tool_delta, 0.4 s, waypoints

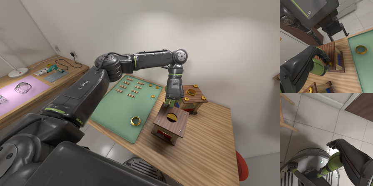R 267 980 -258, -37 77 52, 51 64 -57, 96, tips 15 -12 123, 21 106 124, 4 106 125, -13 107 122, -28 104 102. L 140 396 288, -1 100 0, 9 1 100, 9, tips 14 -35 123, 24 -58 124, 6 -61 124, -10 -42 56, -22 -41 51. Base. Head 19 48. Camera 1425, 0 74 67, 100 0 0

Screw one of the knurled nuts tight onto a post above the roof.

R500500500500500500500i500500500r500500500 L500500498500500500491t504484495i499505498m499508497r500500500l500500500 B500500500
